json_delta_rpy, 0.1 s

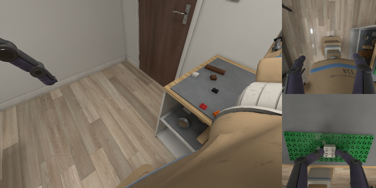R -87 -572 37, -1 1 -100, -100 0 1, 25, tips 0 -20 145, 0 22 146. L 279 51 399, 0 0 -100, 0 -100 0, 126, tips 0 75 146, 0 -74 147. Base. Head -38 48. Camera 86 -51 511, 53 -41 -74, -62 -79 0

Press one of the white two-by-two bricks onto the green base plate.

{"right": {"position": {"x": 0.3, "y": -0.4, "z": 1.1}, "thumb": {"thumb_x": 0.0, "thumb_y": -6.3, "thumb_z": 1.6}, "index": {"index_x": 0.0, "index_y": 8.6, "index_z": 2.1}}}
